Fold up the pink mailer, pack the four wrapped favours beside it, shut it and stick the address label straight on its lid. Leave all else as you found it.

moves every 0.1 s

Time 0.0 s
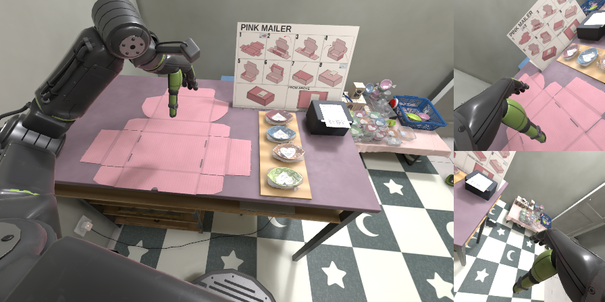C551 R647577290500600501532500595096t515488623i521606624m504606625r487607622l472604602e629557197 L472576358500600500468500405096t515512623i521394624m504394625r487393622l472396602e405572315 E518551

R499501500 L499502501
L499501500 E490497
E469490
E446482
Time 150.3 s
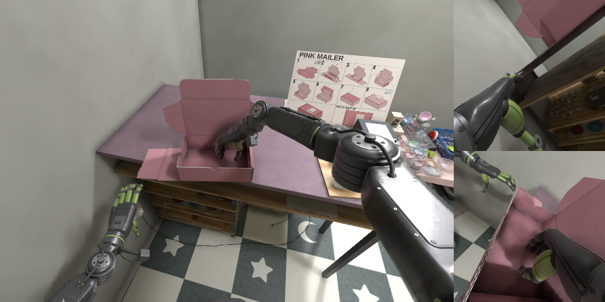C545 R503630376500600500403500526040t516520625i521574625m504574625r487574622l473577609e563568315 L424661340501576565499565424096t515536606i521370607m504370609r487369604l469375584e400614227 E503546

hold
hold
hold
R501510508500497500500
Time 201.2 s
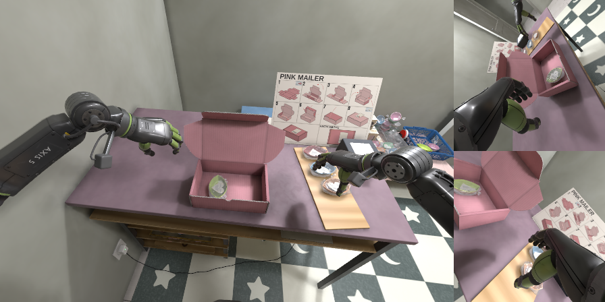C545 R583623343498600506466494594087t515496625i521597626m504597625r487598622l473596607e625590251 L454603352492594533403499477049t515486624i521421626m504421625r487420622l472418609e387577283 E503546

R543520519498524500500
R537526528498524499500
R526523526498518499500
R512513514
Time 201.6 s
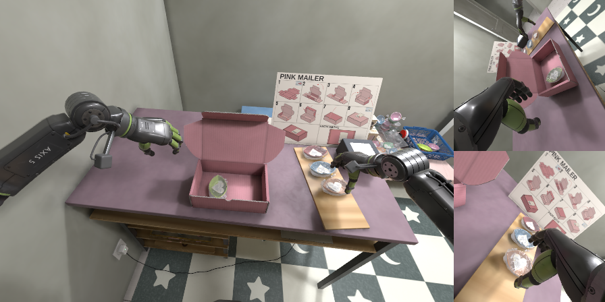C545 R598631351500600504496496600087t515496625i521597626m504597625r487598622l473596607e621595255 L454603352492594533403499477049t515486624i521421626m504421625r487420622l472418609e387577283 E503546

R503505504500502499500
hold
hold
R500513498
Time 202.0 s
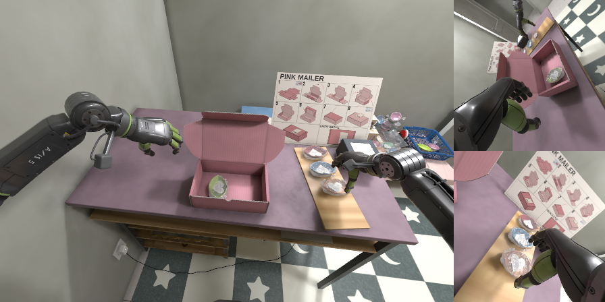C545 R599633353501600504500496600087t515496625i521597626m504597625r487598622l473596607e620595255 L454603352492594533403499477049t515486624i521421626m504421625r487420622l472418609e387577283 E503546

R500525497
R500531498500500501500
R501530500
R501526501
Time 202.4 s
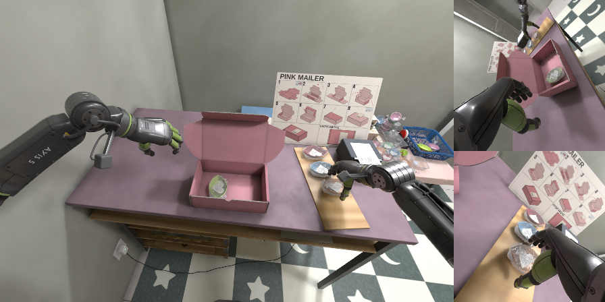C545 R599644351500600504500496600087t515496625i521597626m504597625r487598622l473596607e619599253 L454603352492594533403499477049t515486624i521421626m504421625r487420622l472418609e387577283 E503546

R501520501
R501512501
hold
hold
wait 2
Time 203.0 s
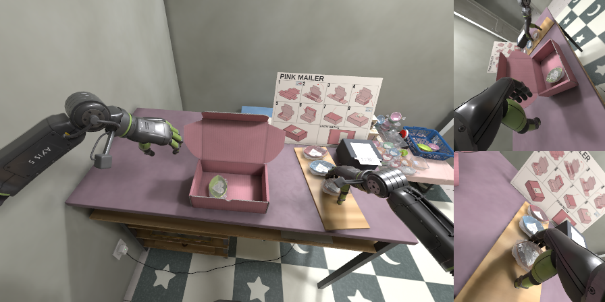C545 R599648351500600504500496600087t515496625i521597626m504597625r487598622l473596607e617600252 L454603352492594533403499477049t515486624i521421626m504421625r487420622l472418609e387577283 E503546

hold
R502502501
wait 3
R501502502t500511500i500489500m500488500r500488500l499488503
R501503503l499488503
R501504503t500510500i500489500m500488500r500488500l499487501
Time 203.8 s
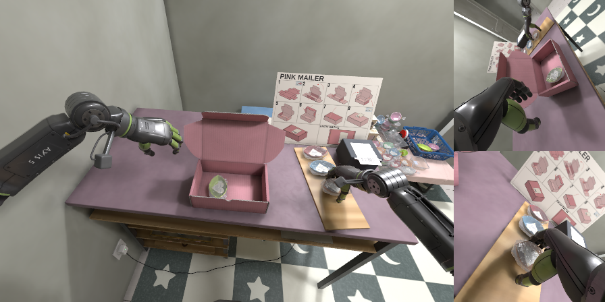C545 R599648351500600504501496600070t515503625i521588626m504588625r487589622l473584611e617600253 L454603352492594533403499477049t515486624i521421626m504421625r487420622l472418609e387577283 E503546

R501504503t500509500i500489500m500488500r500488500
Rt500510500i500489500m500489500r500489500l500497498
Rt500510500i500495500m500495500r500495500
Rt500499500m500499500r500495500l500497500
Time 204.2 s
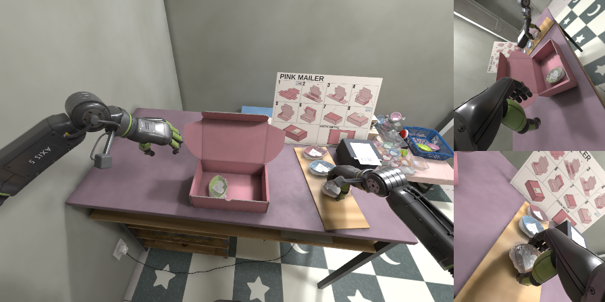C545 R599649352500600503500497600058t515506625i521579626m504578626r487577622l473578609e617600253 L454603352492594533403499477049t515486624i521421626m504421625r487420622l472418609e387577283 E503546

Rt500505500i500498499m500499499r500499500
R501502502500499500500t500509500i500495499m500497499
R501494500t500513500i500495499r500499500
R501484499500499500500
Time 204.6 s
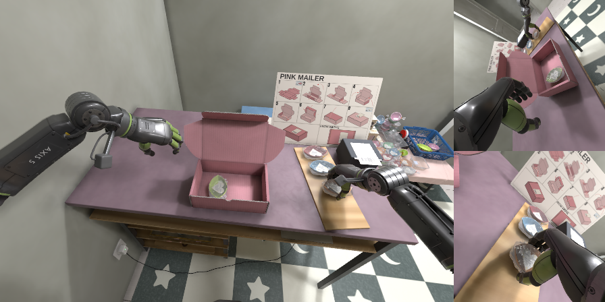C545 R599646352500600503500497600056t515507625i521578625m504578625r487577622l473576609e618600253 L454603352492594533403499477049t515486624i521421626m504421625r487420622l472418609e387577283 E503546

R500476499501498500500t500512499i500493499m500495499l500498500
R497470497501497501500
R491465491501492501500
R483463484501486500500r500498499
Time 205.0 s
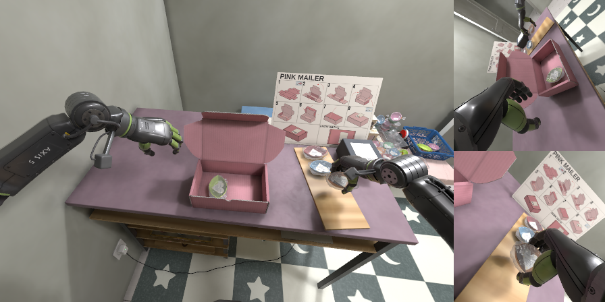C545 R596632348500600505490495599056t515507624i521578625m504578625r487577622l473574609e622594251 L454603352492594533403499477049t515486624i521421626m504421625r487420622l472418609e387577283 E503546

R473470482501481500500
R463479483501478501500
R454489490500476501500
R448495497499475500500
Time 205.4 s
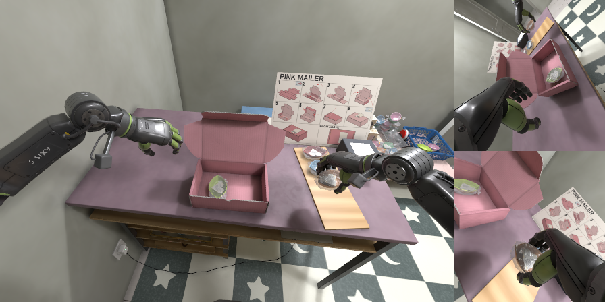C545 R578623342498600506458494591056t515507624i521578625m504578625r487577621l473574609e624590251 L454603352492594533403499477049t515486624i521421626m504421625r487420622l472418609e386577283 E503546

R444499502499475500500
R443501503499476500500
R442502503499476500500
R444502503499476500500
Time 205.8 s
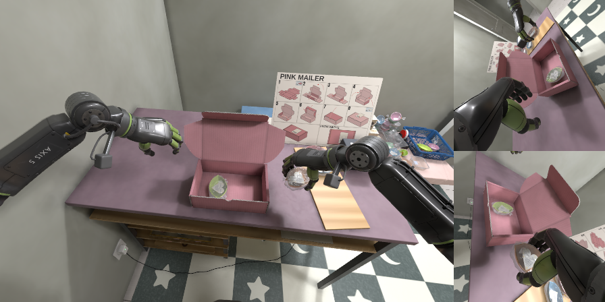C545 R553623343497600504428496569056t515507624i521578625m504578625r487577621l473574609e616596265 L454603352492594533403499477049t515486624i521421626m504421625r487420622l472418609e387577283 E503546

R445502504499475500500
R446503506499475500500
R449506509500475500500
R453509513500475500500
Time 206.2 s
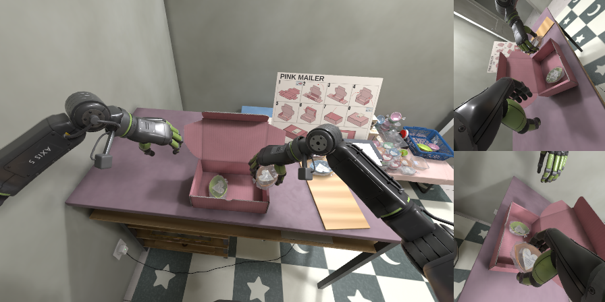C545 R529624345497600501407497537056t515507624i521578625m504578625r487577621l473574609e601598280 L454603352492594533403499477049t515486624i521421626m504421625r487420622l472418609e387577283 E503546

R456512516500474500500
R461512516500476500500
R476508510500485500500
hold
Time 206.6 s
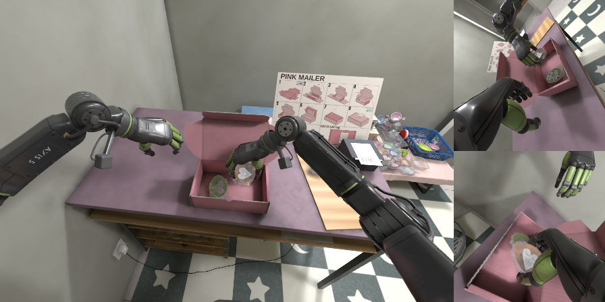C546 R516628350497600500401497510056t515507624i521578625m504578625r487577621l473574609e586597292 L454603352492594533403499477049t515486624i521421626m504421625r487420622l472418609e387577283 E503546

R502502501
R503501501501500501500
hold
hold
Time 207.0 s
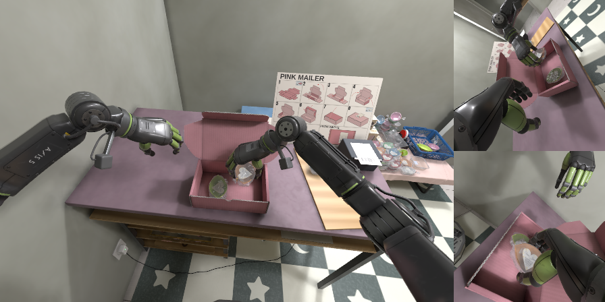C545 R516627350496600501401496510056t515507624i521578625m504578625r487577621l473574609e585597292 L454603352492594533403499477049t515486624i521421626m504421625r487420622l472418609e387577283 E503546

hold
Rt499512500i499494500m501495499
R501512501
R501530501
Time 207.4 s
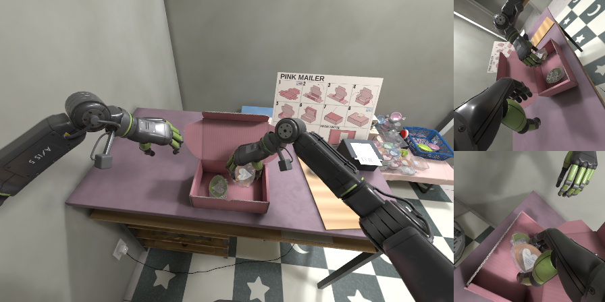C545 R516631350496600501401496510056t515507624i521578625m504578625r487577621l473574609e585597292 L454603352492594533403499477049t515486624i521421626m504421625r487420622l472418609e387577283 E503546

R501543501
R501546501
R500538501
R501526502
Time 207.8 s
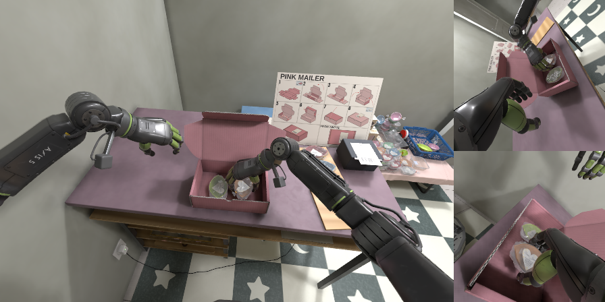C545 R516648350496600501401496510056t515507624i521578626m504578625r487577621l473574609e582603289 L454603352492594533403499477049t515486624i521421626m504421625r487420622l472418609e387577283 E503546

R501514502
R501506501
hold
R501502501
hold
Rt500506500i500497500m500498500r500499500
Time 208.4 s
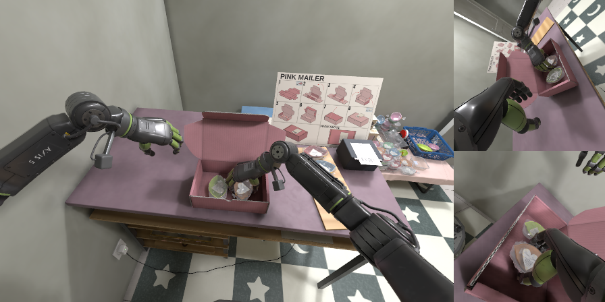C545 R516650350496600501401496510056t515507624i521578626m504578625r487577621l473574609e581604288 L454603352492594533403499477049t515486624i521421626m504421625r487420622l472418609e387577283 E503546

R501501501t500499500i500499500m500499500r500499500
Rt500498500i500502500m500502500r500502500l500502500
Rt500496500i500504500m500504500r500505500l500505500
Rt500491500i500515500m500514500r500515500l500513500
Rt500487500i500518500m500518500r500518500l500520497
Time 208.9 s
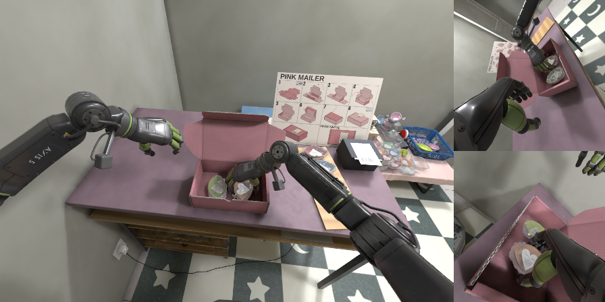C545 R516649350496600501401496510068t515502624i521584626m504584626r487583622l473581610e582604288 L454603352492594533403499477049t515486624i521421626m504421625r487420622l472418609e387577283 E503546

Rt500494500m500514500r500515500
hold
R501499502t500503500i500501500m500501500l500504498
R501494502t500501500
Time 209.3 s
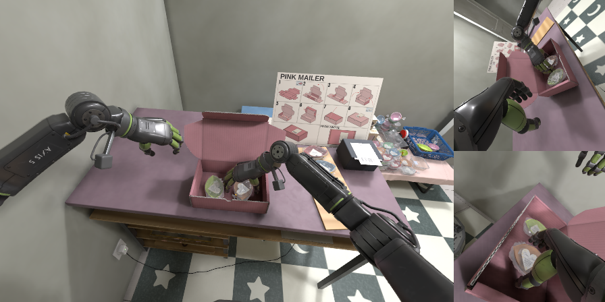C545 R516649350496600501401496510087t515495624i521598626m504598626r487598622l473596606e582604288 L454603352492594533403499477049t515486624i521421626m504421625r487420622l472418609e387577283 E503546

R502480501500501500500
R504462500499502500500l500499501
R510455498499506500500
R519461494500511500500l499500500
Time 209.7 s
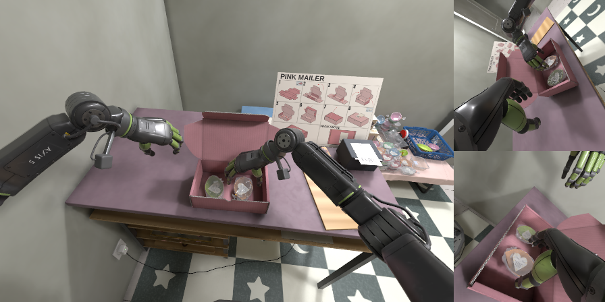C545 R518635350497600501401497514087t515496624i521598626m504597626r487598622l473597606e586600289 L454603352492594533403499477049t515486624i521421626m504421625r487420622l472418609e387577283 E503546

R529471491500517500500l500501500
R538481489499522501500
R545488489499525501500
R550493491500526501500
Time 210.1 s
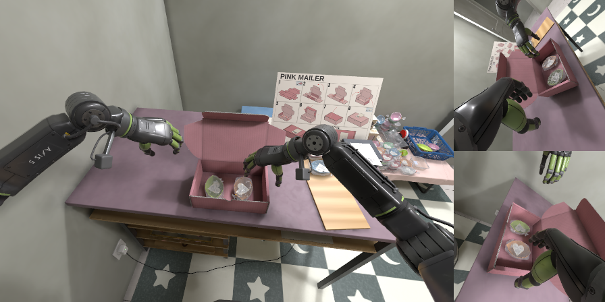C545 R530625345497600502408496539087t515496624i521598626m504597626r487598622l473598606e602599279 L454603352492594533403499477049t515486624i521421626m504421625r487420622l472418609e387577283 E503546

R553497495500526501500
R556501498500527501500
R556502500500527500500
R557503500500527500500
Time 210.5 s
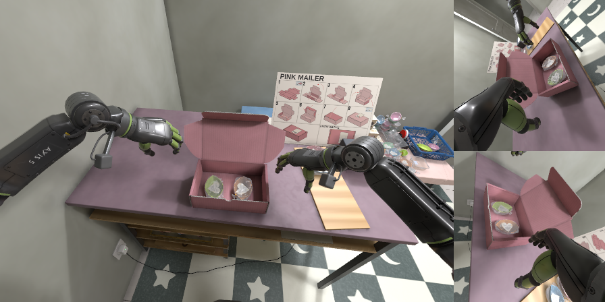C545 R556623343497600504435495576087t515496624i521598626m504597626r487598622l473598606e616597264 L454603352492594533403499477049t515486624i521421626m504421625r487420622l472418609e387577283 E503546

R556503502501526501500
R554504504501525501500
R549506511500523500500
R542509522499521500500
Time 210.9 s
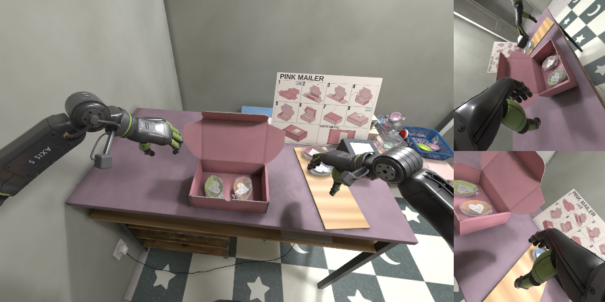C545 R579624344498600507468493594087t515496624i521598626m504597626r487598622l473598606e622593253 L454603352492594533403499477049t515486624i521421626m504421625r487420622l472418609e387577283 E503546

R534513535499518500500
R525516545498515499500
R520519552498513499500
R519519555498512499500
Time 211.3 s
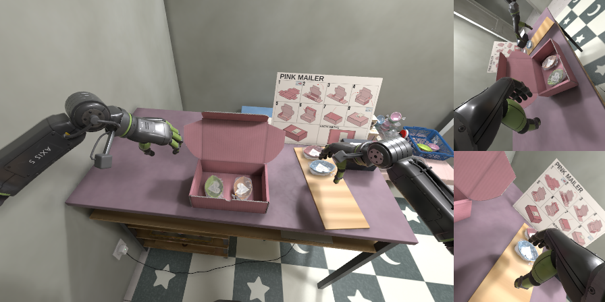C545 R590628359498600505489495599087t515496624i521598626m504597626r487598622l473598606e615596265 L454603352492594533403499477049t515486624i521421626m504421625r487420622l472418609e387577283 E503546

R515515544499509499500
R507508522
hold
R500502501501500499500
